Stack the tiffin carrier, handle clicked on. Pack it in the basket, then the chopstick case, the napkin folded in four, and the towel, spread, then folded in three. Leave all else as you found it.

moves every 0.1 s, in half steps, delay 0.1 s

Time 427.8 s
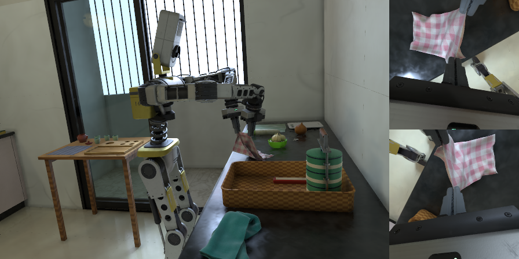C512 R560587603488597521587500550002e510527547 L548588623512597478414499450002e549521703

R500404506500530500500e491444495 L524404515500532500500
R499404504500532500500 L523406517500532500500
R496404505502536501500 L522404514501534498500
R492406504502540501500 L522406508501540498500
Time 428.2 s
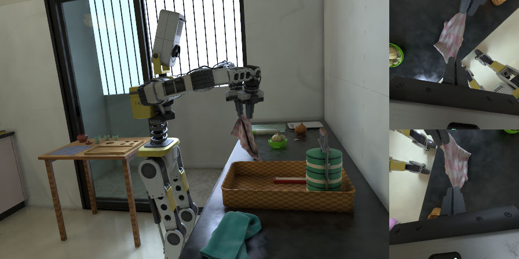C512 R560566604494597524596500528002e508516545 L553566626506597476404499472002e546512711

R489408501500544500500 L520410504500544500500
R483412499499548502500e474446491 L520412501502548501500
R479416498499550502500e471444491 L518416497500552500500
R480434496500542500500e474458491 L512432495500544500500
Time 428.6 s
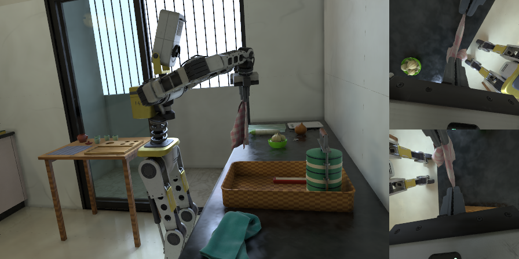C512 R557546604502597524600500494002e503505543 L558546627498597476400499506002e545507711

R484452497502532501500 L508452496501532498500
R493476499502518501500 L506476500501518498500
R498492499
hold
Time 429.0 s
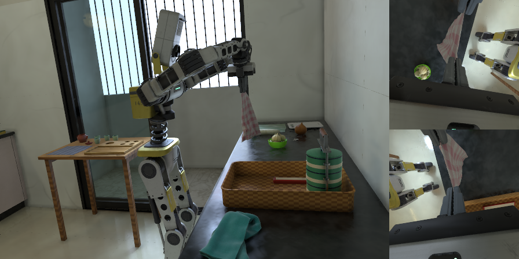C512 R554537604506597524597500474002e499499542 L559537626493597477403499526002e545504706

hold
L500500500500500500500
hold
hold
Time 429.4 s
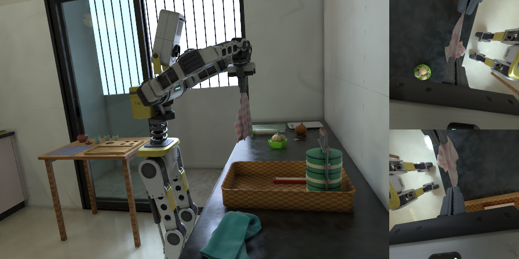C512 R554537604506597524597500474002e499499542 L559538626493597477403499526002e545504706

hold
hold
hold
hold
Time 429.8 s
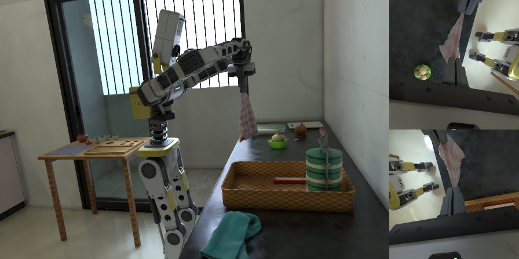C512 R554537604506597524597500474002e499499542 L559538626493597476403499526002e545504706

hold
hold
hold
hold
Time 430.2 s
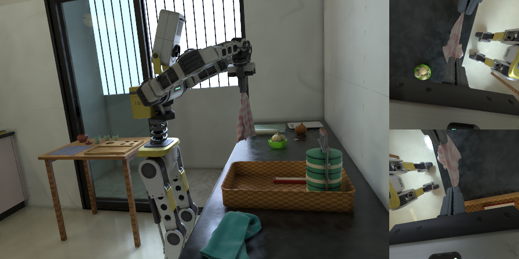C512 R554537604506597524597500474002e499499542 L559538626493597476403499526002e545504706

hold
hold
hold
hold
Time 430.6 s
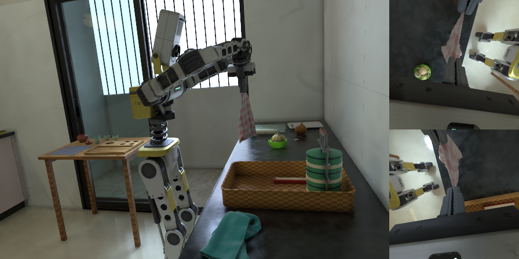C512 R554537604506597524597500474002e499499542 L559538626493597476403499526002e545504706

hold
hold
hold
hold
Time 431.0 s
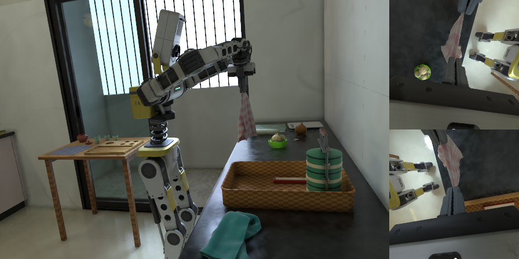C512 R554537604506597524597500474002e499499542 L559538626493597476403499526002e545504706

hold
hold
hold
hold
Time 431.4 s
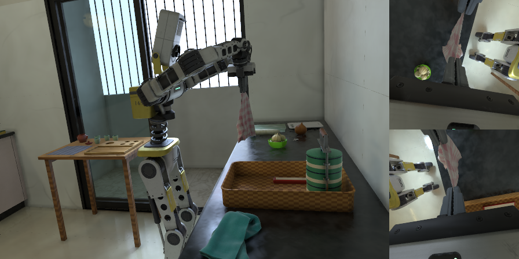C512 R554537604506597524597500474002e499499542 L559538626493597476403499526002e545504706

hold
hold
hold
hold
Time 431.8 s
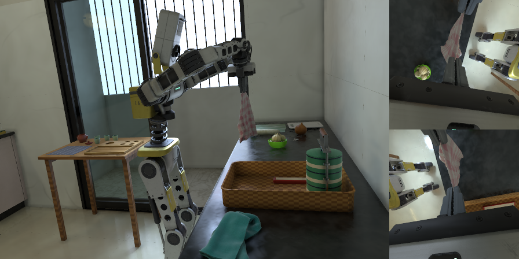C512 R554537604506597524597500474002e499499542 L559538626493597476403499526002e545504706

hold
hold
hold
hold
